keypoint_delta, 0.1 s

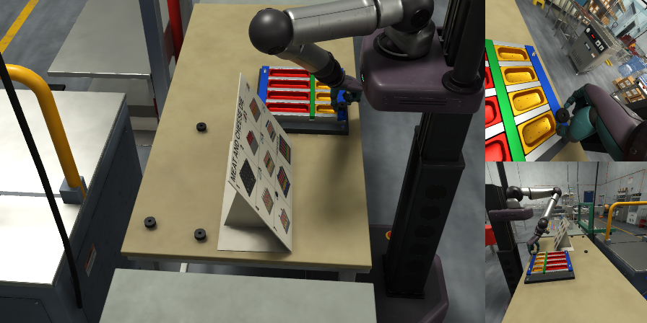R 277 1136 1414, 0 100 0, 85 0 53, 22, tips 16 21 124, 15 72 126, 6 44 74, -10 40 66, -21 39 59. Base. Camera 2058, -2 70 72, 100 3 0

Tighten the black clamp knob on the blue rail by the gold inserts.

R499500500505501501497501497t500500500i500499500m500499500r500500500l500500499 B500500500
